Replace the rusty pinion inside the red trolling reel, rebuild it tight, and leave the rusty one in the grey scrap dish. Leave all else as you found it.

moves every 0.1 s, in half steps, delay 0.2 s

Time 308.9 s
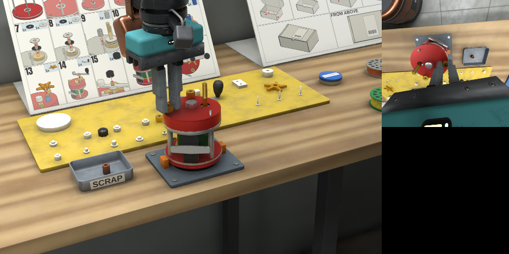C527 R488602465500600500404500471013

R504498500500656500500
R504498499500656500500
R504498499500656500500
R503498501500654500500
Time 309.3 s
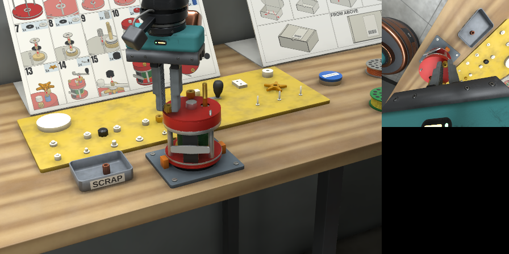C527 R488602465500600500414500552013

R503498500500626500500
R503498500500582500500
hold
hold
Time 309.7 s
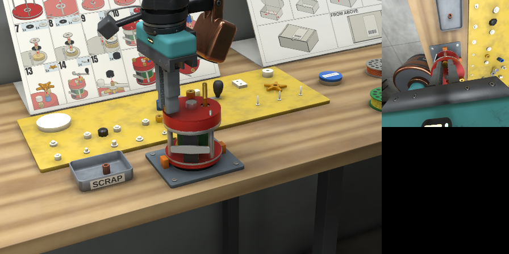C527 R488602465500600500464500593013

hold
hold
R502498499500494500510
R502498499500456500500
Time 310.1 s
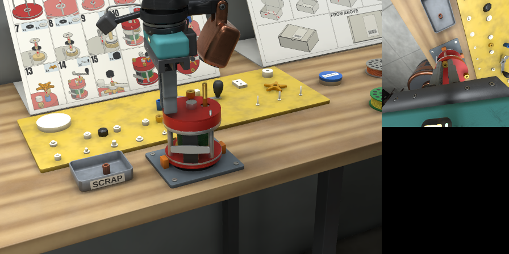C527 R488602465500600500475500597013

R502498499500410500500
R502496501500374500500
R502496501500356500500
R503496499500350500500
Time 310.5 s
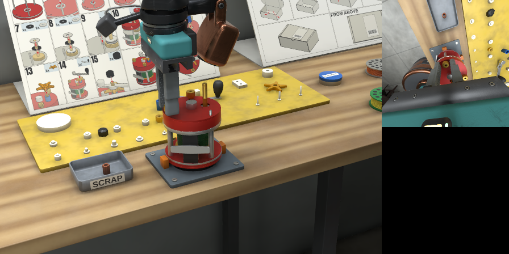C527 R488602465500600500443500582023

R503498500500348500500
R503498501500346500500
R503498501500346500500
R504496499500346500500
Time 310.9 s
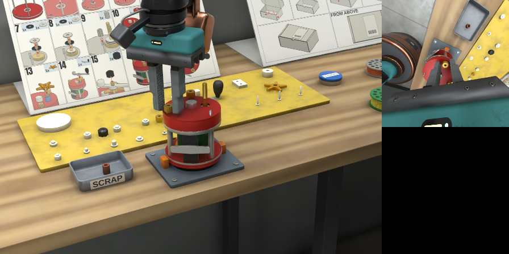C527 R488602465500600500404500526023

R504496500500348500500
R504496499500348500500
R502498501499348502500
R503498500499346502500
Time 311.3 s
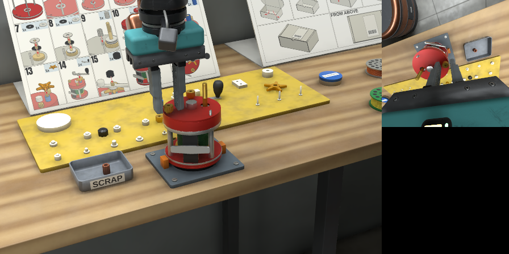C527 R488602465501600500420501439023

R503498500498346501500
R503496501500346500500
R502496499500346500500
R502496500500348500500
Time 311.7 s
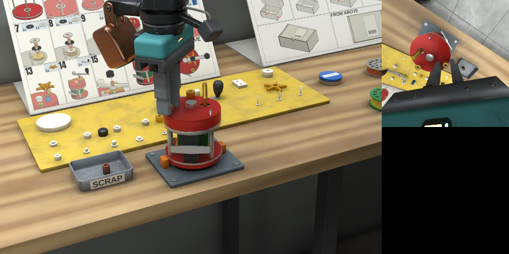C527 R488602465500600500490500401023

R502498500500348500500
R502498501500348500500
R502498501500346500500
R503498500498346499500
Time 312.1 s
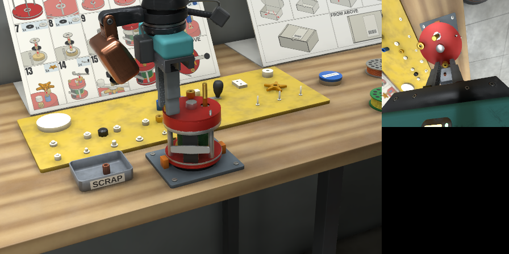C527 R488602465500600501565501424023

R503498500499346498500
R503496501500346500500
R502496500500348500500
R502496500500348500500
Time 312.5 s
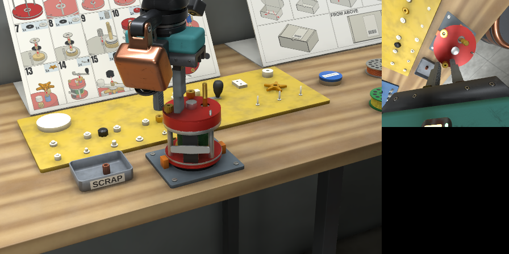C527 R488602465500600500600500496023

R502498498500348500500
R503498499500374500500
R503498499500418500486
R503496500500488500500
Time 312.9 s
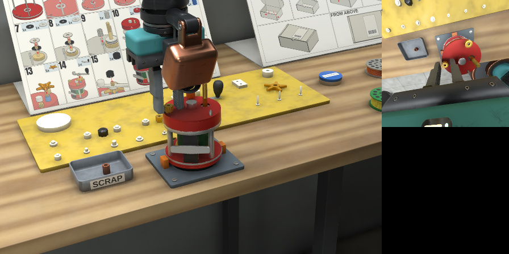C527 R488602465500600500579500562023

R503496500500560500500
R503498500500612500500
R503498500500640500500
R503498500500650500500
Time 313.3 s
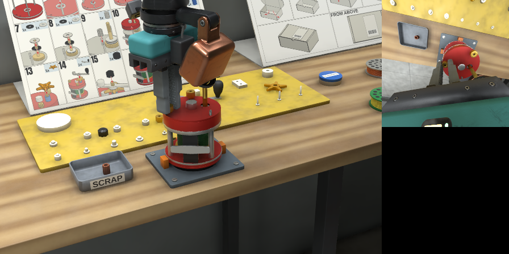C527 R488602465500600500580500560014

R502498501500654500500
R504498501500656500500
R504498500500656500500
R504498501500656500500
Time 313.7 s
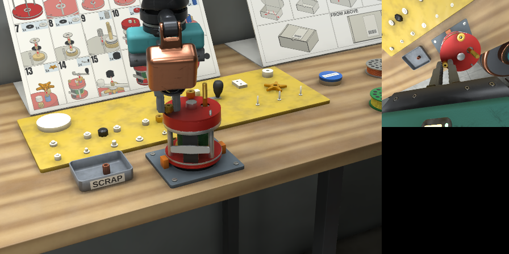C527 R488602465500600500599500484014

R504498500500656500500
R503498501500656500500
R503498500500656500500
R504498501500656500500
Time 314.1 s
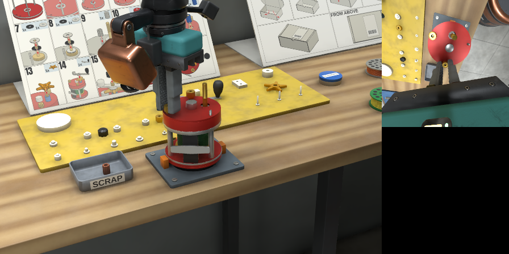C527 R487602465500600500563500422014

R504498500500656500500
R504498501500656500500
R504498500500654500500
R504498499500654500500
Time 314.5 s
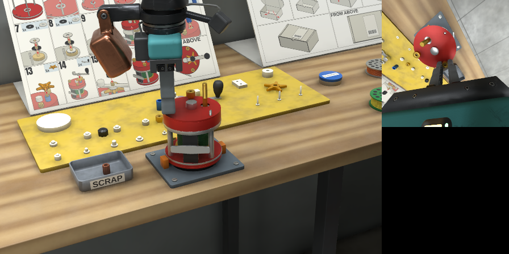C527 R487602465500600500475500403014

R504498500500656500500
R504498499500656500500
R503498500500656500500
R504498500501656498500
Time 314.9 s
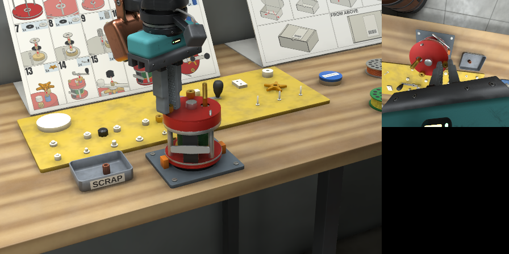C527 R487602465500600500417500444014

R504498499501656498500
R504498498500656498500
R504498499500656500500
R504498499500656500500
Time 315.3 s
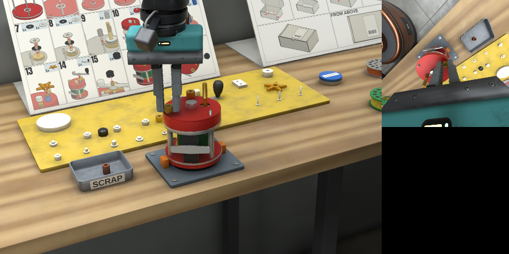C527 R488602465500600500406500533014

R502498499500654500500
R503498500500626500500
R503498500498582499510
R503498499498512499500
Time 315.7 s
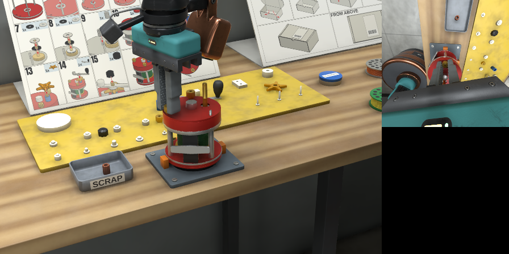C527 R488602465500600500458500591014

R503496499498442499500
R502496501500390500500
R502496501499362502500
R503498499499352502500
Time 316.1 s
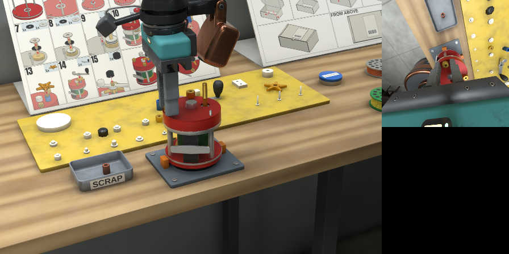C527 R488602465500600500449500586024

R503498500500348500500
R503498500500348500500
R503496501500346500500
R502496500500346500500
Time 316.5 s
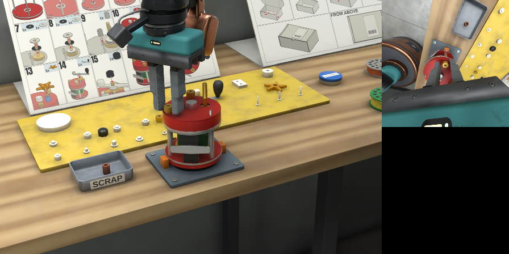C527 R488602465500600500406501534024

R504496500500346502500
R502498498500348502500
R504498500499348502500
R503498499500348500500
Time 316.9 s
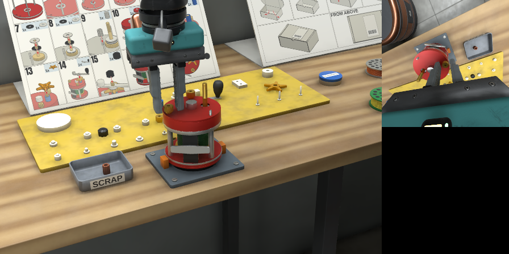C527 R488602465500600500416500446024

R503496500500346500500
R503496501500346500500
R503496501500346500500
R502498502500346500500
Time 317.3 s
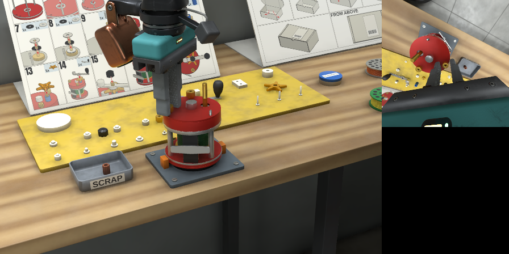C527 R488602465500600500472500404024

R502498500498348500500
R502498500498348500500
R502498501498348499500
R503496500500346500500
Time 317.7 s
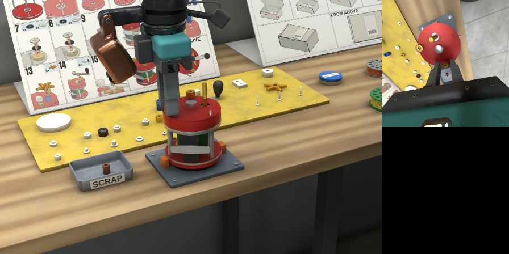C527 R488602465500600500559500419024

R503496500500346500500
R502496499500346500500
R502498499500346500500
R502498500500348500500
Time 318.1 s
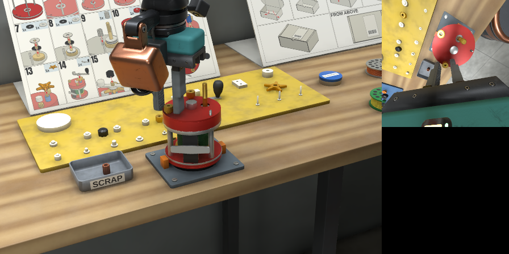C527 R488602465500600500597500478024

R502498500500348500500
R502496501500360500500
R503496499500400500500
hold
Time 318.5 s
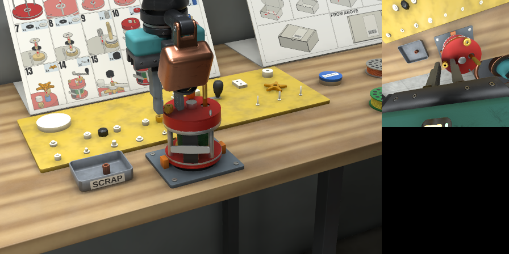C527 R488602465500600500578500563024

hold
R503498500
hold
hold
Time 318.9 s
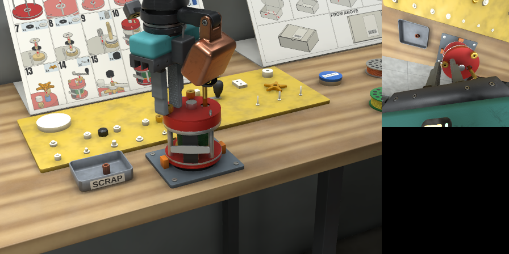C527 R488602465500600500560500580024

R503498500500546500485
R503498500500592500500
R503498500500632500500
R503498500500648500500
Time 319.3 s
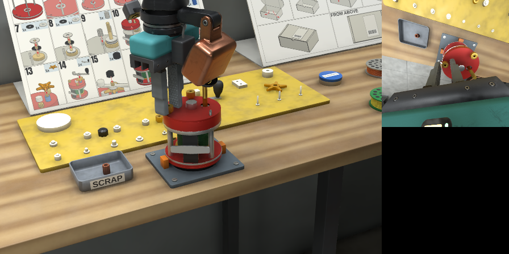C527 R488602465500600500573500569014

R503498499500652500500
R502498501500654500500
R504498501500656500504
R504498500500656500500
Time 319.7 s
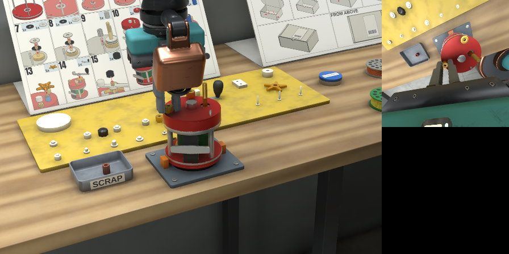C527 R488602465500600500600500496014

R504498501500656500500
R503498501500656500500
R503498500500656500500
R503498500500656500500
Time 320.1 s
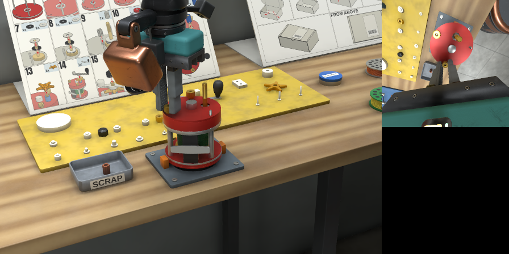C527 R488602465500600500572500431014

R504498500500656500500
R504498499500656500500
R504498500500656500500
R504498499500654500500
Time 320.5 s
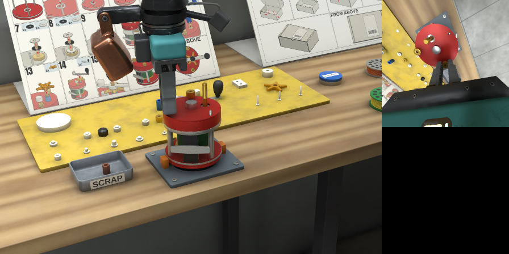C527 R487602465500600500487500401014

R504498501500654500500
R504498500502656499500
R503496500501656499500
R503496500501656498500
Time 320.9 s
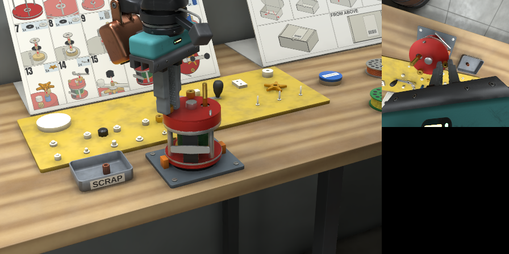C527 R488602465500600500425500434014

R504496500500656500500
R504498499500656500500
R504498500500656500500
R504496499500656500500
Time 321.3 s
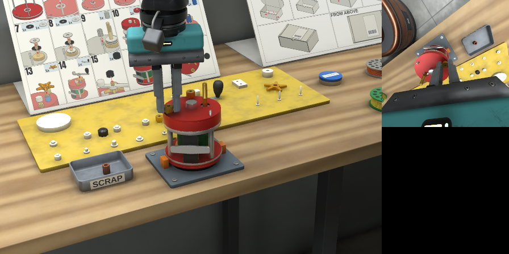C527 R488602465500600500402500521014

R504498498500656500500
R503498500500648500500
R503498500500608500500
R503496499498556499510
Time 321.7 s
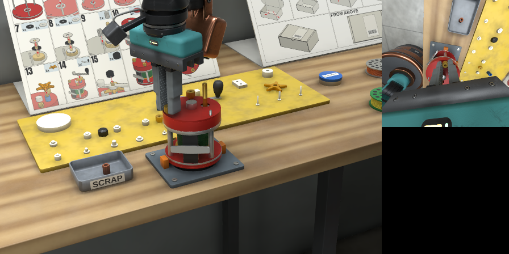C527 R488602465500600500449500586014

R503496499500482500500
R503496499500420500500
R502498501500376500500
R502498501500356500500
